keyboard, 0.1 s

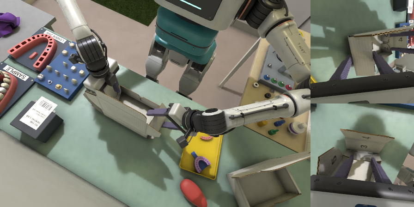R -119 650 314, 10 99 -7, 47 1 88, 59. L 65 647 220, -54 79 29, -70 -61 38, 70. Camera 1541, 8 91 40, 100 -9 0

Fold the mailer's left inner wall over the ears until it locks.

L> a5 r7 w2 x1
